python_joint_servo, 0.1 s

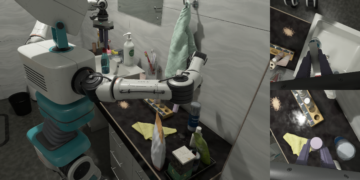R joints 111 66 -110 84 -69 85 -17, 483 -388 203, 2 24 -97, 54 -82 -19, 26. L joints 135 30 -122 81 -51 92 -128, 489 200 353, -1 0 -100, -19 98 0, 21. Torso joints 379. Base. Camera -342 -742 778, 67 53 -52, 64 -77 3
right.servo_j([1.938, 1.158, -1.915, 1.471, -1.196, 1.492, -0.293])
right.gripper.move(0.026)
left.servo_j([2.362, 0.527, -2.129, 1.419, -0.899, 1.600, -2.241])
left.gripper.move(0.021)
torso.move(0.379)
base.move(0.000, 0.000, 0.000)

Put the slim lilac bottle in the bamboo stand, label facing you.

right.servo_j([1.884, 1.129, -1.887, 1.450, -1.161, 1.437, -0.448])
right.gripper.move(0.023)
left.gripper.move(0.017)
